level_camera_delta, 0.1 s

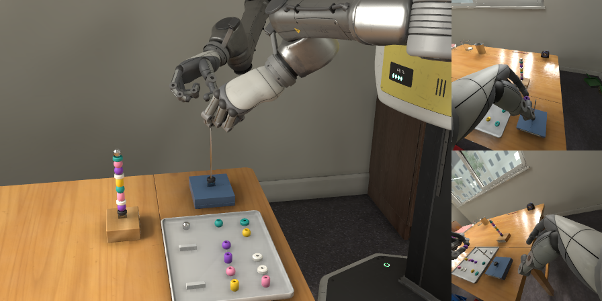R -64 477 1306, 15 53 -83, -98 0 -18, 15, tips 16 29 122, 18 73 123, 7 47 80, -11 44 71. L -14 448 1099, -37 83 42, 75 0 66, 3, tips 17 -37 122, 19 -63 124, 7 -48 68, -11 -46 61. Base. Camera 617, 0 42 91, 100 0 0

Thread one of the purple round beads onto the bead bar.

R500500500500500500501t500500500i500500500m500500500r500500500 L499500500501500501498t501495498i501506498m500500500r500500500 B500500500
